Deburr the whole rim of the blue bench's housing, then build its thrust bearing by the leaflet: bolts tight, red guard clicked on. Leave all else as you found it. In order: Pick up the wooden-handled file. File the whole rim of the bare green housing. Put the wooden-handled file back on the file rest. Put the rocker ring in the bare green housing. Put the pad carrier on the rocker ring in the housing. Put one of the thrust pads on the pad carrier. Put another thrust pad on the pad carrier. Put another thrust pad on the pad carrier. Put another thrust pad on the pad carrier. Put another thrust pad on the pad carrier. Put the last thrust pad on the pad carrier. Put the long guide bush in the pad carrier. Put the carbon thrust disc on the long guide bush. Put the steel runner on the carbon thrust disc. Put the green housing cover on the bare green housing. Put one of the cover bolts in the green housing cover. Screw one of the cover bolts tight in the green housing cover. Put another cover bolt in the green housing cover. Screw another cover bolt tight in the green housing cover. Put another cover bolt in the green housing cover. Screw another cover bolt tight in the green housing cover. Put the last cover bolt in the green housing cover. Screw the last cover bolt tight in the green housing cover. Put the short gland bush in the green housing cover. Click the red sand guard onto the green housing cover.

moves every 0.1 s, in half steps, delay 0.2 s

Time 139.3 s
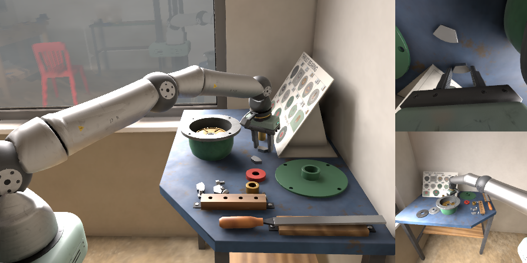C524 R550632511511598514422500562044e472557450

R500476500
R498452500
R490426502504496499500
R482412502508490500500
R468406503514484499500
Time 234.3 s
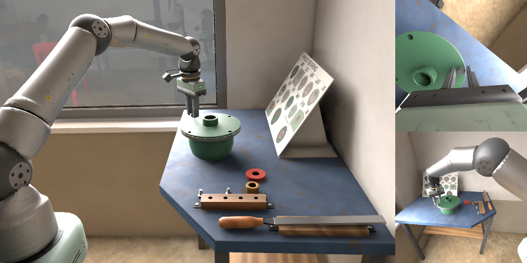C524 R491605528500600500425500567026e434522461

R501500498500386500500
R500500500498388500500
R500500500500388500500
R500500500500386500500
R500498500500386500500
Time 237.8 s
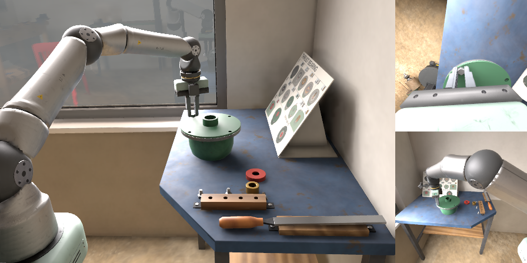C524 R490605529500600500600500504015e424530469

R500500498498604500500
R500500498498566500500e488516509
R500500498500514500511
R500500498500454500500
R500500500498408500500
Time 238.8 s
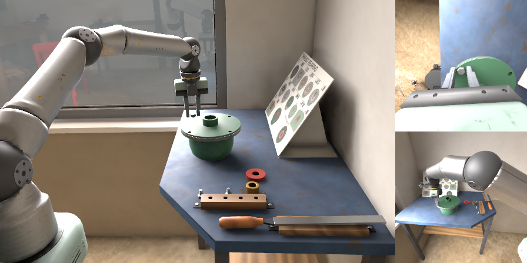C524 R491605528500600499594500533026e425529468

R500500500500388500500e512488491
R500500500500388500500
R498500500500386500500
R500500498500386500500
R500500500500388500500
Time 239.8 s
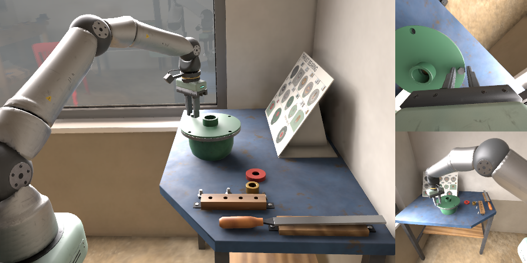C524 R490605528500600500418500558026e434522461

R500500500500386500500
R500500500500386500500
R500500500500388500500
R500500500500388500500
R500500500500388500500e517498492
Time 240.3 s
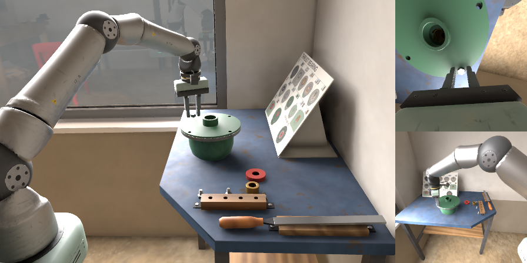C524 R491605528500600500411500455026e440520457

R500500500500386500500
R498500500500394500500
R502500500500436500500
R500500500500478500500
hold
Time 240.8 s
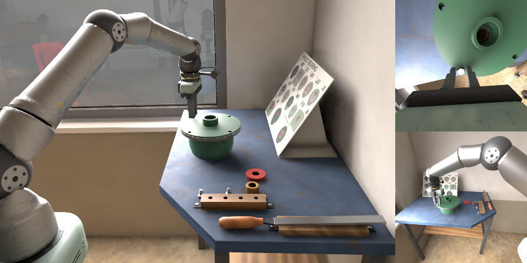C524 R491605528500600500483500401026e445520455

hold
hold
R500500500500550500474
R500500500500598500500
R500500500500612500500
R500500500500612500500
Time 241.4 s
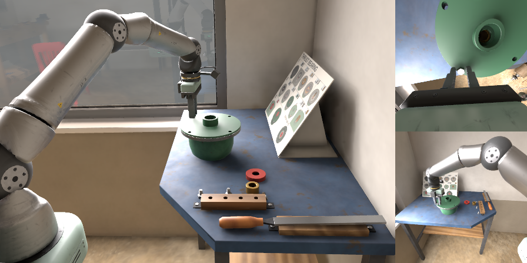C524 R491605528500600500459500409016e443520456

R500500500500614500500
R500500502500614500500
R500500502500614500500
R500500502500612500500
R500500502500612500500e476510518
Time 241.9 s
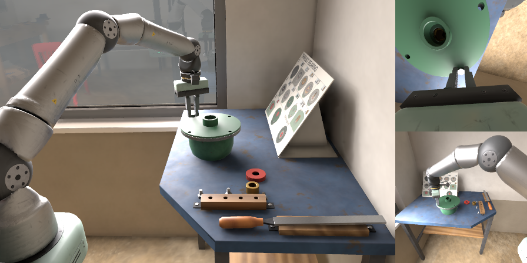C524 R490605528500600500400500494015e438521459

R500500502500614500500
R502500501500614500500
R502500501500614500500
R502500501500612500500
R502500501500612498500
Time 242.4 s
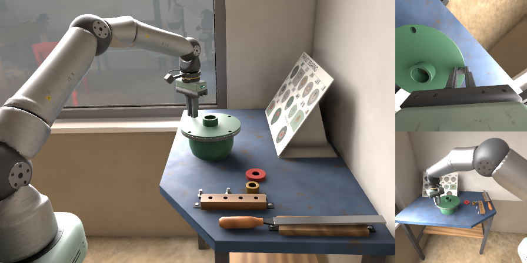C524 R490605528500600500448500585015e432523463

R502500500500614498500
R502500500500614498500
R502500500500614500500e481518515
R502500500500614500500
R502500500500614498500
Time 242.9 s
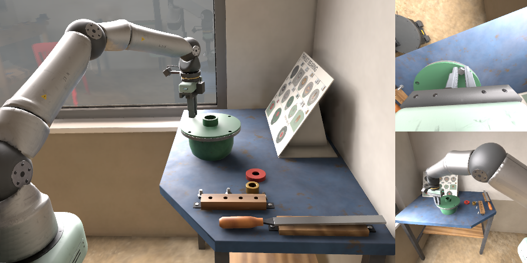C524 R490605528500600500552500586015e427527467

R502500500500612498500
R502500500500612500500
R502500500500614500500
R502500500500614500500
R500500500500606500500e484518512
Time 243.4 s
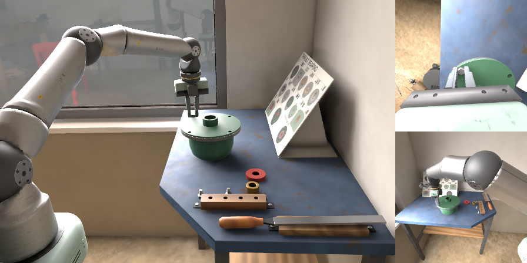C524 R490605528500600500600501494015e424531470

R500500500498564500500
R500500500498514500511
R500500500500456498500
R500500500500408498500
R500500498500390500500
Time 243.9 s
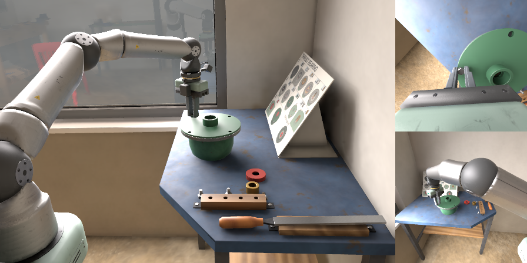C524 R491605528499600500582500443026e422533471

R501500498500388500500
R500500500500386500500
R500500500500386500500e511490493
R500500500500386500500
R498500500500386500500
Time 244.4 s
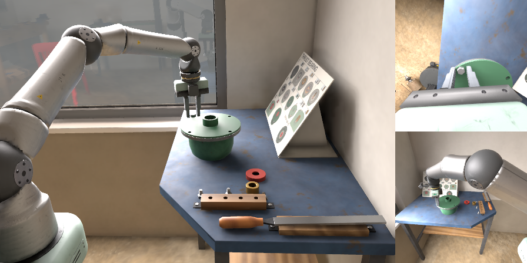C524 R491605528500600500590500543026e425528468

R500500500498388500500
R500500500498388500500
R500500500500386500500
R500500500500386500500
R500500500500388500500
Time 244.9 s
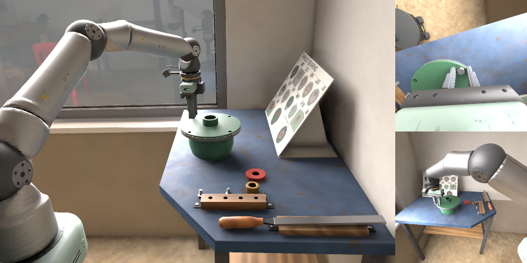C524 R490605528500600500503500600026e430525464

R500498500500388500500
R500500500500386500500
R500500500500386500500e516494490
R500500500500388500500
R500500500498388500500
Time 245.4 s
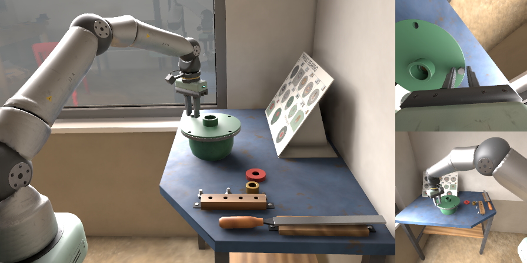C524 R491605528500600500413500549026e435522461

R500500500498386500500
R500500500500386500500
R500500500500388500500
R500500500500388500500
R500500500500386500500
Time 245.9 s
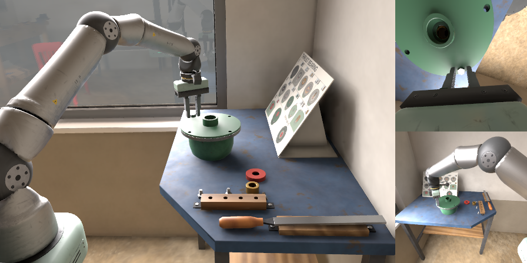C524 R491605528500600500416500445026e441521457

R500498500500394500500
R500500500500436500500
R500500500500478500500
hold
hold
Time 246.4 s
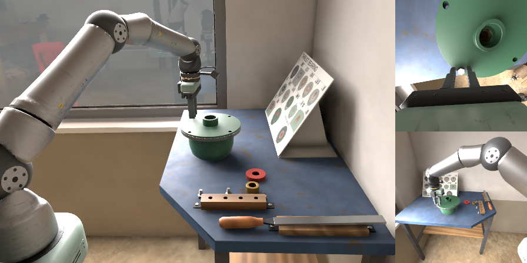C524 R491605528500600500484500401026e445520454

R500500500502550500474
R500500500502598500500
R500500500500614500500e473502517
R500500500500614502500
R500500502500614500500
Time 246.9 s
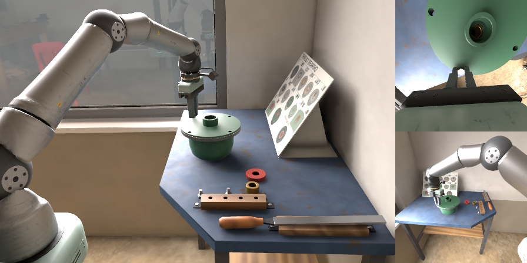C524 R491605528500600500441500419015e442520456

R500500502500614500500
R500500502500614500500
R500500502500614500500
R500500502500614500500
R500500502500614500500
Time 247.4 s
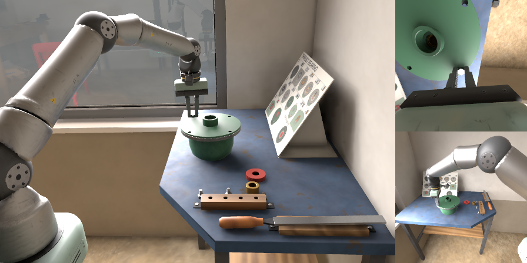C524 R490605528500600500401500516015e436521460

R502500501500614500500
R502500501500614500500e476514518
R502500501500614498500
R502500501500614498500
R502500500500614500500
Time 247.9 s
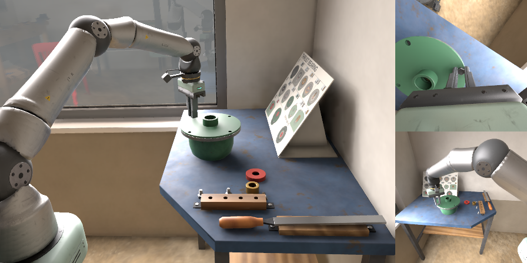C524 R490605528500600500469500595015e430524464

R502500500500614500500
R502500500500614498500
R502500500500614498500
R502500500500614500500
R502500500500614500500
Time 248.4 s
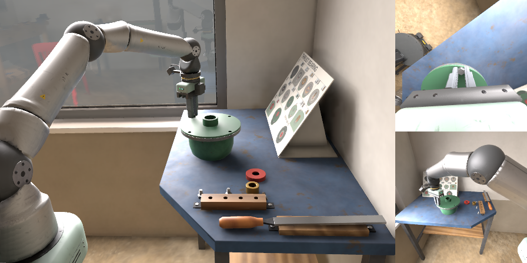C524 R490605528500600500571500570015e426528468

R502500500500614500500e483520514
R501500498500606500500
R500500498498568499500
R500502500
R500502500500506500500
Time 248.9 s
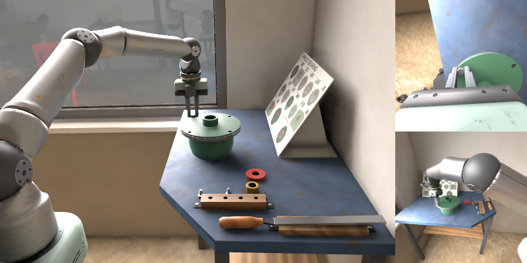C524 R490605528500600500598500478017e423532470

hold
hold
R500502500500500500510
hold
hold
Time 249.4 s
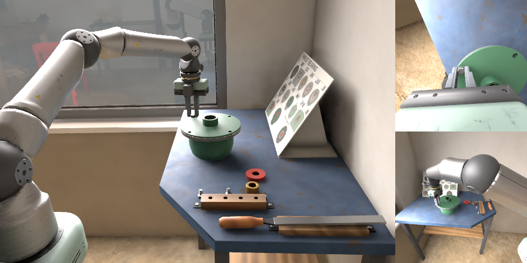C524 R490605528500600500596500473022e423532470

hold
R500478500
R501456498500498500500
R506454482497484503500
R513464466493466506497
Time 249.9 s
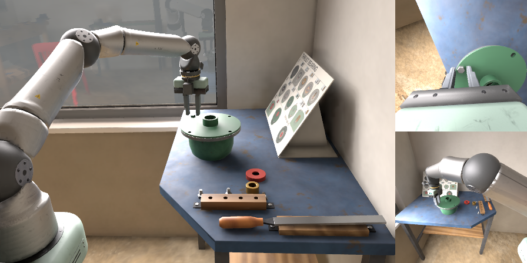C524 R490601528500600500597500474027e423530469

R518476446490446511500
R523484431489430515500
R528492426488424517500
R528496426490422519500
R526502426491424523500
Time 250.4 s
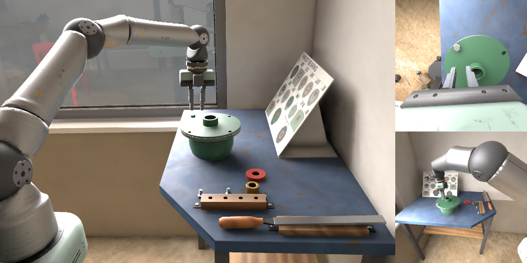C524 R496594513492599489596511527024e430524464

R525502424493424524496
R526506426496424528500e533496484
R523508425497426530500
R526512426497428531500
R526510426500428533500
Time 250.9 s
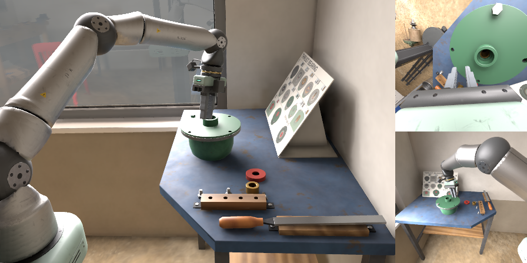C524 R503596492482595474549531582020e439521459

R528514426502428534500
R526516426503430538500
R526520426503430540500
R526524426506432542500
R526528426506434544500
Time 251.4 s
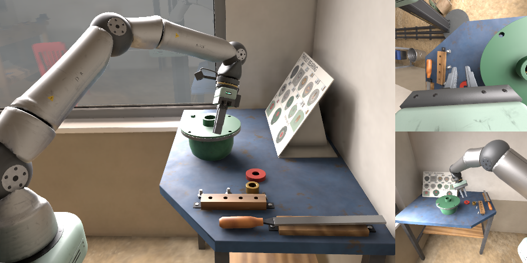C524 R510600471472587460474533591020e451522453

R526534428507436546500
R524544435508444541500
R520548446508454535500
R512544464506470523500
R506536482503484512500
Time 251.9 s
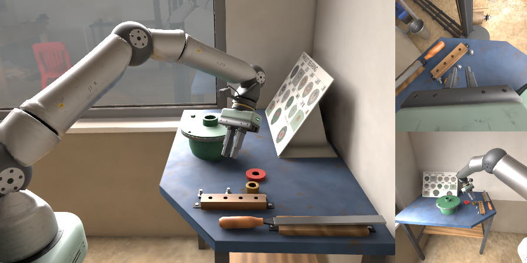C524 R517610452465578449422505562020e463528447

R501520494
hold
R500500500500500500500
hold
hold
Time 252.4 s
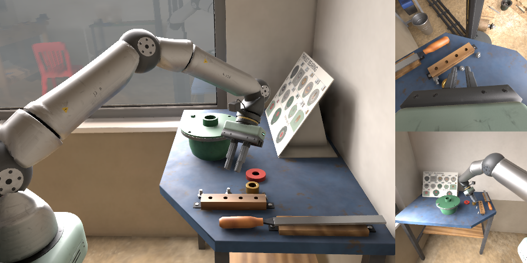C524 R517615450464577447417500556020e465531447

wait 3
R497516495
R493534489
R493540489
R493534489
R494530491500502500500
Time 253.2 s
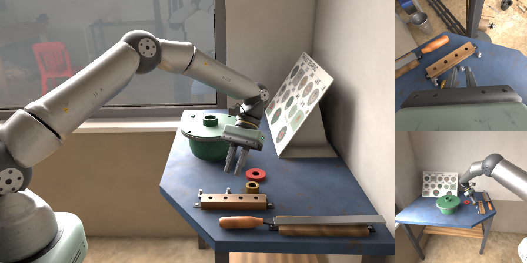C524 R517620449464577447417500556020e465532447

R494528491
R494526493
R495520495
R497512497
hold
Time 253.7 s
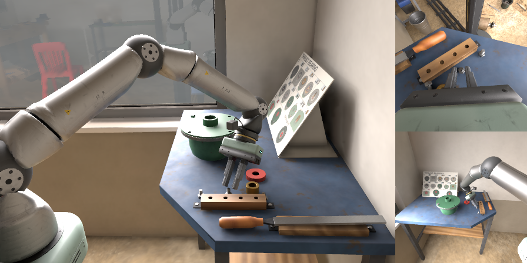C524 R515628446463577447418500557020e466535448

hold
R500500500500500500487
hold
hold
hold
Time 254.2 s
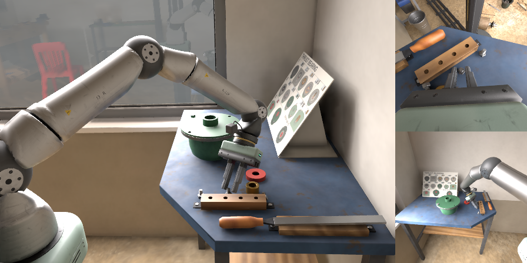C524 R515629446463577447418500557008e466535448

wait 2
R500482500500498502500
R500468502505496503500
R499470504519488512500
R500482508536478522500e510468465
R500490508552468527500e518464453
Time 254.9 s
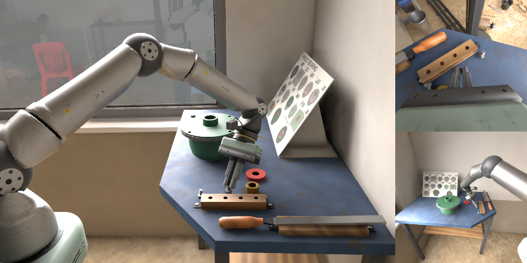C524 R515625446463578449416496555007e466530445

R497494513560462529500
R499496513562460526500
R499500515565458524500
R497500513566458519500
R499500513565458515500
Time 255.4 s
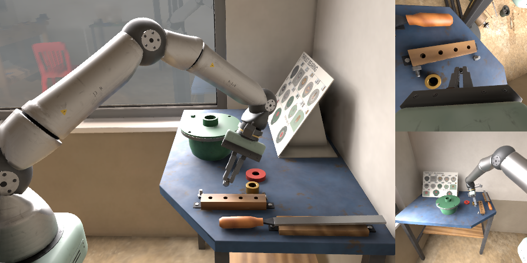C524 R514623449454586478411456511007e472522430

R499502515566458511500
R499502515569460506500
R499502513570460502500
R499504513569460498500
R499508513567464495500
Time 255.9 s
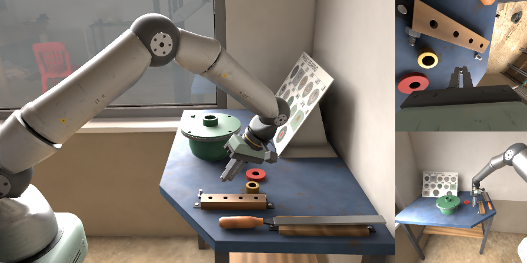C524 R514623453446583514425461447007e480521411

R500512508558470494500
R499522504538482497500
R501530504520492497500
R500528502
R500522500
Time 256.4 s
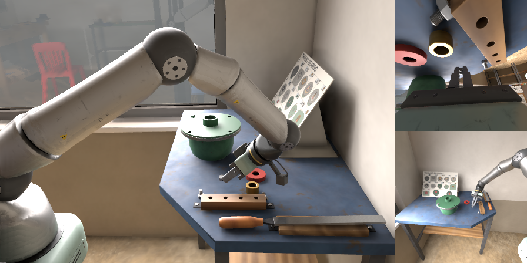C524 R513627456442572539443498418007e487527399

R500514500
R500506500500500500500
hold
hold
R500500498500500500511
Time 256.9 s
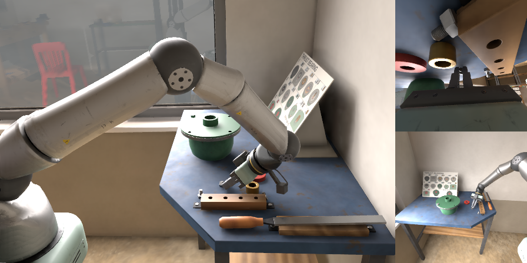C524 R514631456442571540443500418007e488530399

hold
R500500500
hold
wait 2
R501478498
R503458497
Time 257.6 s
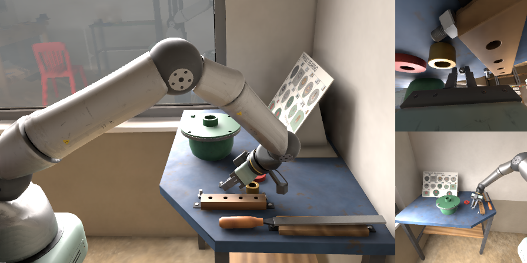C524 R513631456442571540443500418018e488530399

R503456493498500499500
R500468490494500493503
R493482489484500477500
R487494489472500461503
R487500497463500447500
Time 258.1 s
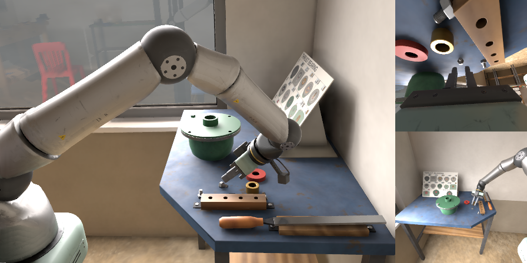C524 R514623454446576537443500418021e482519399

R492504500459500440503
R493502504457498438500
R493500506457500438503
R493498512457500438500e402472597
R493498514456500436500e410492595
